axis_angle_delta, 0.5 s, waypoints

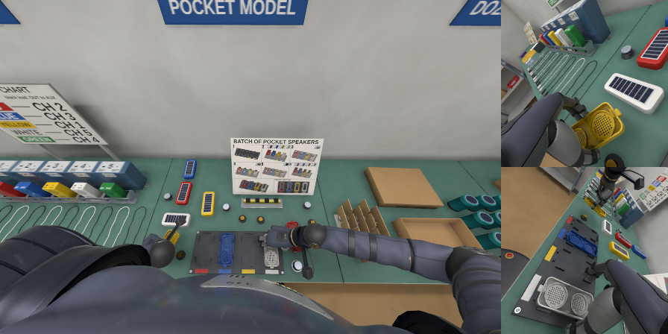R 269 -52 71, 0 0 -100, -1 100 0, 82, tips 15 -2 124, 23 95 126, 6 95 126, -10 41 63, -21 40 56. L 183 378 73, 0 0 -100, -21 -98 0, 52, tips 15 -11 125, 24 -78 125, 6 -78 125, -10 -42 56, -22 -41 51. Base. Camera 121 14 802, 57 11 -81, 20 -98 0

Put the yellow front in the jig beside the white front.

right position: 1.0 -1.3 0.1; rotation: 0.00 0.01 -1.00 21.8; gripper: 8.2; thumb: 0.0 0.0 0.0; index: 0.0 0.0 0.0; middle: 0.0 0.0 0.0; ring: 0.0 0.0 0.3; little: 0.0 0.0 0.4
left position: 0.9 -4.6 0.0; rotation: 0.00 0.01 -1.00 22.0; gripper: 3.8; thumb: 0.1 -2.3 -0.3; index: -0.1 1.1 -0.1; middle: 0.0 1.2 -0.2; ring: 0.0 -0.1 -0.1; little: 0.0 0.0 0.0
base: 0.0 0.0 0.0
